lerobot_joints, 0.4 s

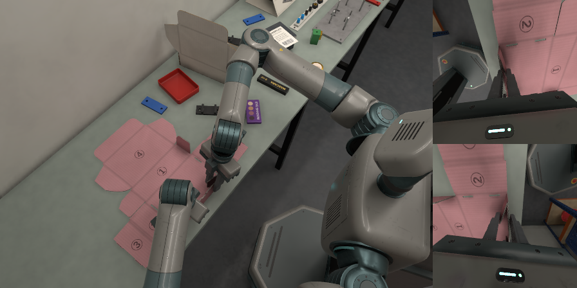R joints 100 20 -90 119 -88 81 -141, 491 19 845, 10 14 -98, -86 50 -2, 28. L joints 96 41 -87 118 101 -82 -32, 521 122 847, -1 -22 -98, 95 -32 6, 12. Torso joints 519. Base. Camera 345 426 1825, 16 -49 -86, -94 -33 1
{"right_j1.pos": 99.7, "right_j2.pos": 20.2, "right_j3.pos": -89.9, "right_j4.pos": 118.9, "right_j5.pos": -87.9, "right_j6.pos": 81.3, "right_j7.pos": -140.6, "right_grip.pos": 22, "left_j1.pos": 95.9, "left_j2.pos": 41.2, "left_j3.pos": -86.8, "left_j4.pos": 117.7, "left_j5.pos": 100.6, "left_j6.pos": -81.9, "left_j7.pos": -32.2, "left_grip.pos": 9, "t1.pos": 519.4, "forward.pos": 0.0, "left.pos": 0.0, "turn_left.pos": 0.0}

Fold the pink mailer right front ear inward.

{"right_j1.pos": 98.9, "right_j2.pos": 20.4, "right_j3.pos": -89.2, "right_j4.pos": 119.9, "right_j5.pos": -89.5, "right_j6.pos": 80.1, "right_j7.pos": -151.3, "right_grip.pos": 0, "left_j1.pos": 95.9, "left_j2.pos": 41.0, "left_j3.pos": -87.0, "left_j4.pos": 117.4, "left_j5.pos": 100.8, "left_j6.pos": -82.3, "left_j7.pos": -32.4, "left_grip.pos": 0, "t1.pos": 519.3, "forward.pos": 0.0, "left.pos": 0.0, "turn_left.pos": 0.0}
